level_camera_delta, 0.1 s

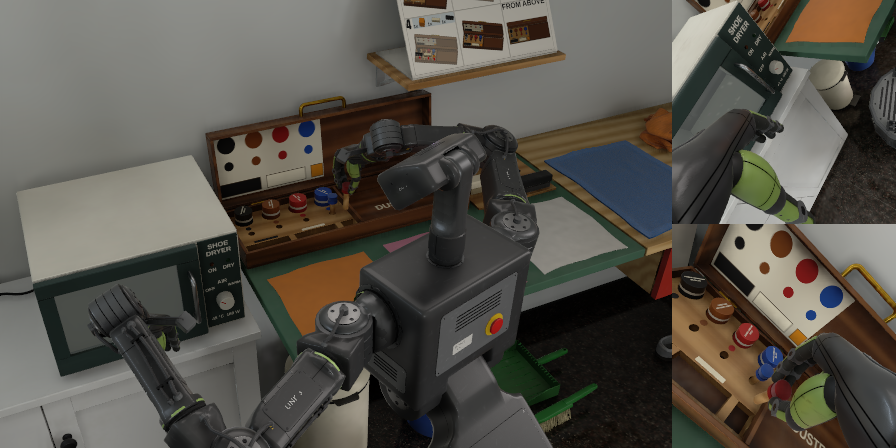R 21 925 1512, -6 99 10, -58 -12 81, 16, tips 15 30 124, 24 59 125, 6 61 126, -10 43 56, -22 42 51. L -309 934 920, -1 100 -9, -11 -9 -99, 96, tips 15 12 123, 21 -106 124, 4 -106 125, -13 -107 122, -28 -104 102. Base. Camera 1056, 0 57 82, 100 0 0

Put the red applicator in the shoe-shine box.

R453503488496492497485t501514496i499493498m500492497r500500500l500500500 L500500500 B500500500
